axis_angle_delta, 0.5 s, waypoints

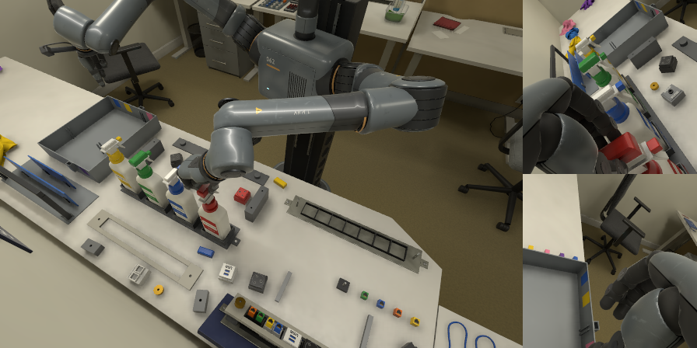R 551 -444 317, 0 -1 -100, -31 -95 1, 36, tips 17 21 124, 26 73 125, 6 73 125, -13 40 66. L 582 115 273, 0 -3 -100, -25 97 -3, 16, tips 16 -29 124, 25 -62 125, 6 -63 125, -14 -43 57. Base. Camera 755 463 794, -45 -41 -79, -67 74 0

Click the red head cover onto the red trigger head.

right position: 0.0 0.0 0.0; gripper: 3.6; thumb: 0.0 0.0 0.0; index: 0.0 0.0 0.0; ring: 0.0 0.0 0.0
left position: 0.0 -0.1 -2.2; rotation: -0.74 0.14 0.66 0.8; gripper: 0.1; thumb: 0.1 -1.2 -0.3; index: -0.1 0.7 -0.2; middle: 0.0 0.4 -0.2; ring: 0.0 0.1 0.1
base: 0.0 0.0 0.0
